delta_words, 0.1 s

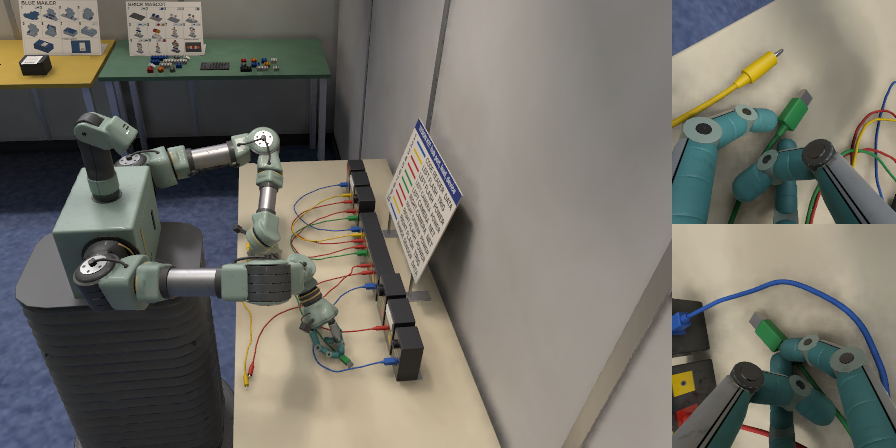R 51 1114 920, 48 73 -48, -52 68 52, 12, tips 0 28 103, 7 1 144, -6 1 144. L -186 1113 1337, -9 73 68, -9 -68 72, 25, tips 0 -28 102, 16 -6 143, -16 -6 143. Base. Camera 1127, 2 60 80, 100 -4 0

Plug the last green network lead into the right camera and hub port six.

R right 0 close 12t500500500i491499496m511499495 L down 1 close 5t500500498i493500502m507501502 B500500500
